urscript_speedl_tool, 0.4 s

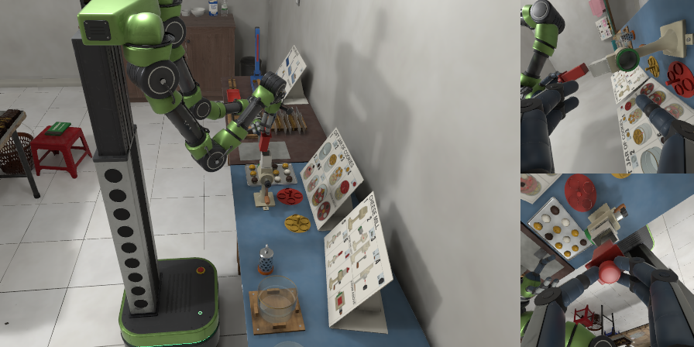R 56 806 1448, -16 99 2, -38 -4 -92, 16, tips 0 -16 144, 12 17 146, -12 17 146. L 35 972 1654, 13 0 -99, 43 90 5, 74, tips 0 46 145, 12 -45 147, -12 -45 146. Base. Camera 1961, 2 58 81, 100 -3 0

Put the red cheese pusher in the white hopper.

speedl(in_tool([0.034, -0.004, 0.029, 0.01, -0.05, -0.01]), a=5) # right
rq_move(252) # right
set_thumb([0.000, 0.000, 0.000]) # right
set_index([0.000, 0.000, 0.000]) # right
set_middle([0.000, 0.000, 0.000]) # right
speedl(in_tool([0.000, 0.000, 0.000, 0.00, 0.00, 0.00]), a=5) # left
rq_move(105) # left
set_thumb([0.000, 0.000, 0.000]) # left
set_index([0.000, 0.000, 0.000]) # left
set_middle([0.000, 0.000, 0.000]) # left
set_base([0.000, 0.000, 0.000])
